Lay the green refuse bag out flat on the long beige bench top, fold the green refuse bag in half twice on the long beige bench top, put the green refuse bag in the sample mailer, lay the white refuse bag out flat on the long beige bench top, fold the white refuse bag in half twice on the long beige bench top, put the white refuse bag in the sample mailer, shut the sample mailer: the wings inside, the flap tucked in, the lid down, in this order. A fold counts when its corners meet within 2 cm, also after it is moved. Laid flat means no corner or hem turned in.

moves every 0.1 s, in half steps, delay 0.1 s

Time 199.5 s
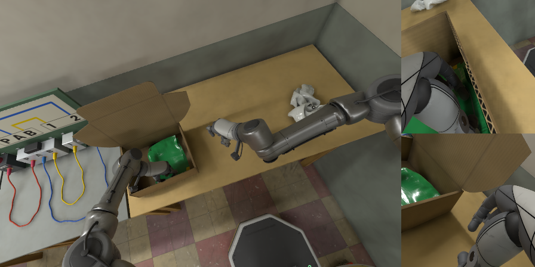C564 R497679328484599503427486567020t515525622i517576624m507547580r489543572e612616322 L436719296511597478408501460014t516470622i518428624m507453580r489457571e423624229

L534496511
L535496509e509498519
L532498510
L529496509
L522498505
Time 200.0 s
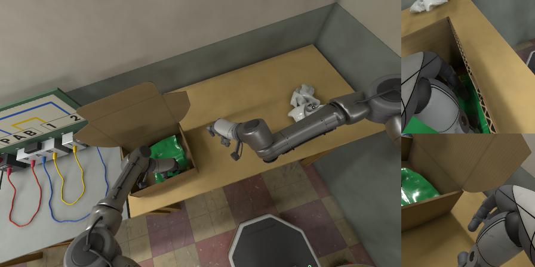C564 R497679328484599503427486567020t515525622i517576624m507547580r489543572e612616322 L445719299511597478408501460014t516470622i518428624m507453580r489457571e424622232

L512498502
hold
hold
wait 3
L501498496
hold
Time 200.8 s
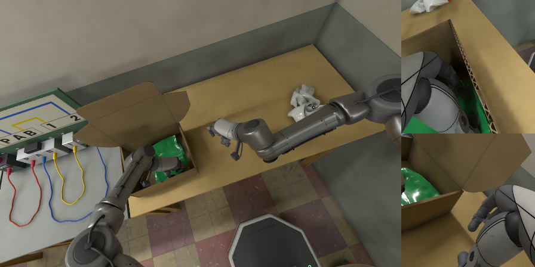C564 R497679328484599503427486567020t515525622i517576624m507547580r489543572e612616322 L447719300511597478408501460014t516470622i518428624m507453580r489457571e424623233

hold
hold
L504490499498500508500
L506482500496500513500
L513476500493500517500
L519478500492500518500
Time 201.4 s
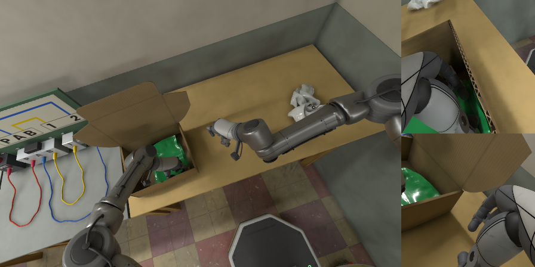C564 R497679328484599503427486567020t515525622i517576624m507547580r489543572e612616322 L447718300506597477408497460014t516470622i518428624m507453580r489457571e424620233

L523488501496500513500
L523498499498500506500
L517508499
L511512499
L504512499
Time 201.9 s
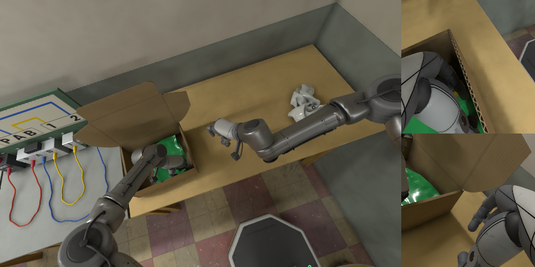C564 R497679328484599503427486567020t515525622i517576624m507547580r489543572e611616322 L451716300498596473409487461014t516470622i518428624m507453580r489457571e425616235

L503506499e507506513
L496502499
L491498501
L487498502
L487498502
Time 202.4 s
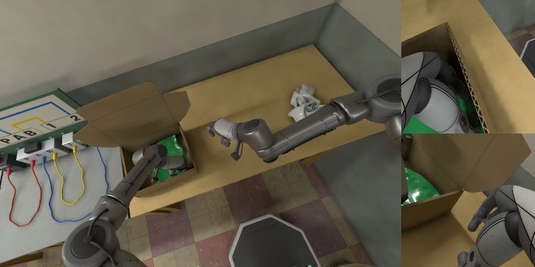C564 R497679328484599503427486567020t515525622i517576624m507547580r489543572e612616322 L451718301498596473409487461014t516470622i518428624m507453580r489457571e426617236

L487498500
L489496501
L495494503
L497492503
L499486504
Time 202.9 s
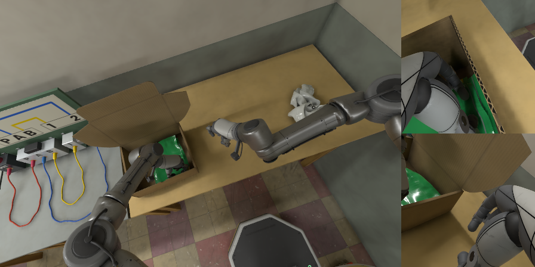C564 R497679328484599503427486567020t515525622i517576624m507547580r489543572e612616322 L447718301498596473409487461014t516470622i518428624m507453580r489457571e426618236

L498482506
L498482506
L499484504
L500490500
hold
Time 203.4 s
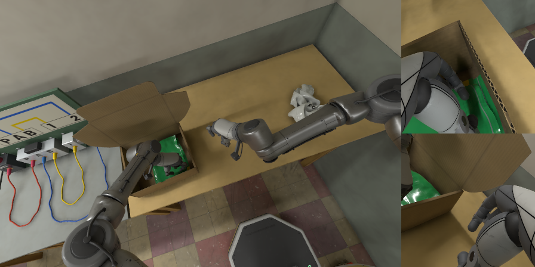C564 R497679328484599503427486567020t515525622i517576624m507547580r489543572e612616322 L446715303498596473409487461014t516470622i518428624m507453580r489457571e426616236

hold
hold
L506480506503500505500
L512462514503498509500e506470508
L521442521505498516500e508450509
L529430528508498521500e511440512
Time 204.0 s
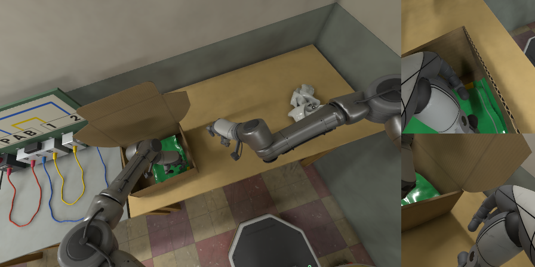C564 R497679328484599503427486567020t515525622i517576624m507547580r489543572e612616322 L446711305495596474410484460014t516470622i518428624m507453580r489457571e426613236

L534426532507500523500e517438518
L536428532507500525500
L533442527503500522500
L525458521503500516500
L513478511
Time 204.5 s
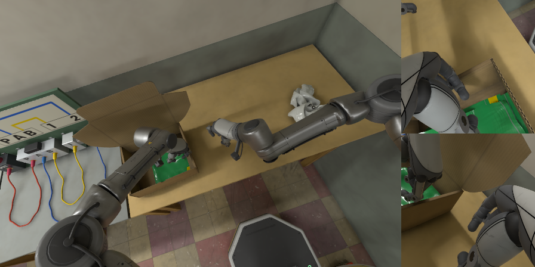C564 R497679328484599503427486567020t515525622i517576624m507547580r489543572e611616322 L453694313475595479415469458014t516470622i518428624m507453580r489457571e430597239

L506490502501502503500
hold
L503498499500500500500
L501498498500498500500
L494494492503494499500
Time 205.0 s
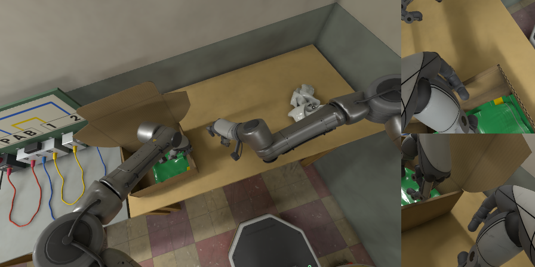C564 R497679328484599503427486567020t515525622i517576624m507547580r489543572e611616322 L455691315472594480416466458014t516470622i518428624m507453580r489457571e431595240

L483488486507488498500
L473482481512482495500
L463476478514476494500e478484449
L460474475515472492500e477484440
L458472474517470493500
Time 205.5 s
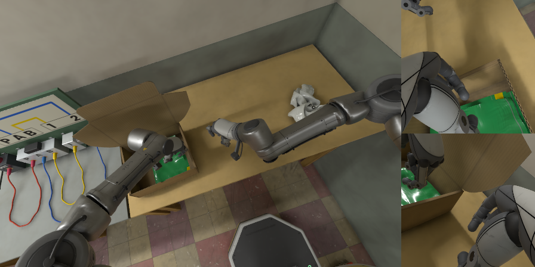C564 R497679328484599503427486567020t515525622i517576624m507547580r489543572e611616322 L450688312476596483420471448014t516470622i518428624m507453580r489457571e426592231

L458474472516470495500
L456474473516472495500
L456474473515472492500
L458474472515472492500
L460476473516472495500
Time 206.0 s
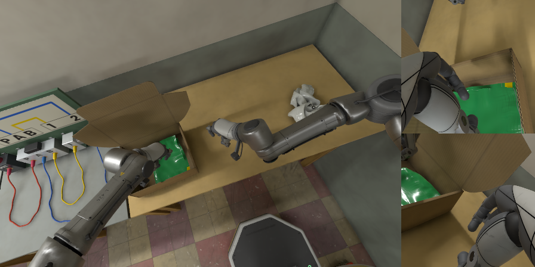C564 R497679328484599503427486567020t515525622i517576624m507547580r489543572e612616322 L437681305487599494438487423014t516470622i518428624m507453580r489457571e420589212

L462476475514474494500
L471480480512478495500e498494461
L480486485509484497500
L490492493
hold
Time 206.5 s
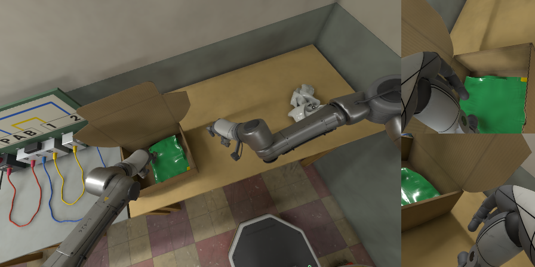C564 R497679328484599503427486567020t515525622i517576624m507547580r489543572e612616322 L428676300492600504456500410014t516470622i518428624m507453580r489457571e419587197

L503498499500498500500
hold
hold
hold
hold
B500500497
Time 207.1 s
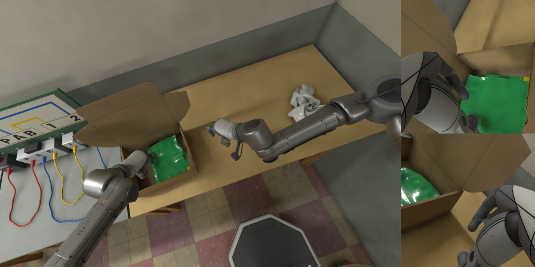C564 R497679328484599503427486567020t515525622i517576624m507547580r489543572e612616322 L427676300493600504457501410014t516470622i518428624m507453580r489457571e419588196

B501500490
L504496499 B503499479
B504498468
B506498458
B507498448
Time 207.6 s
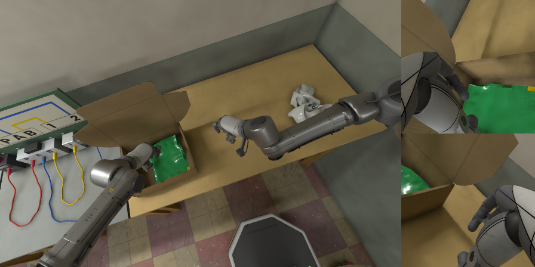C564 R503679331484599504430486570020t515525622i517576624m507547580r489543572e619616320 L432676307493600505453501412014t516470622i518428624m507453580r489457571e420588206

B508497440
B508496433
B509496427
B510496423
B511496420
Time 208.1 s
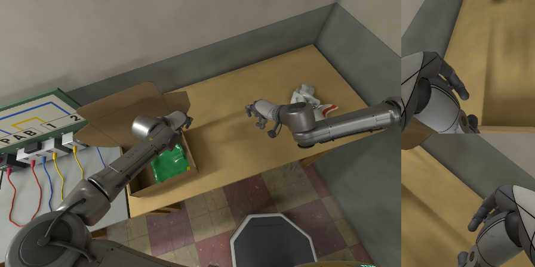C564 R541679349486599508449486585020t515525622i517576624m507547580r489543572e649616311 L466676342494600506433501425014t516470622i518428624m507453580r489457571e429588245

B511496419
B510496420
B510496423
B509496427
B509496432
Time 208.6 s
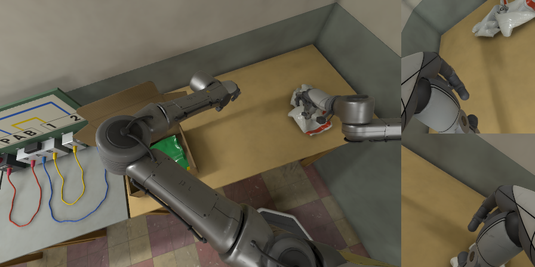C564 R586679357488599511473486595020t515525622i517576624m507547580r489543572e683616289 L511676371496600507416500446014t516470622i518428624m507453580r489457571e453588290

B508497439
B507498448
B505498457
B504498467
B503499478
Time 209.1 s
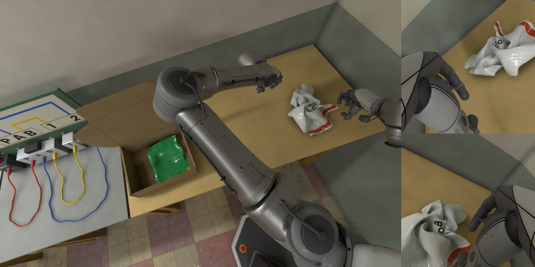C564 R627679354491599514497486599020t515525622i517576624m507547580r489543572e702616268 L558676385497600508405500467014t516470622i518428624m507453580r489457571e478588318

B502500489
hold
hold
hold
hold
